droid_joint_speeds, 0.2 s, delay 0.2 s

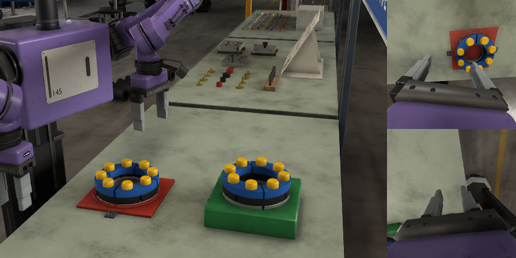R joints 120 94 67 120 51 120 61, 392 -416 114, 0 0 -100, -96 -26 0, 44. L joints 124 15 71 98 94 92 51, 428 -19 172, 0 0 -100, 7 -100 0, 94. Torso joints 721. Base. Camera 1167 -917 595, -52 77 -36, 83 56 0

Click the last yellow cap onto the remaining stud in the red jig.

[0.00, 0.00, -0.01, -0.01, 0.00, -0.01, 0.00, 0.53, 0.16, 0.37, -0.13, 0.26, -0.02, 0.05, -0.16, 0.00, 0.002, 0.000, 0.000, 0.00]
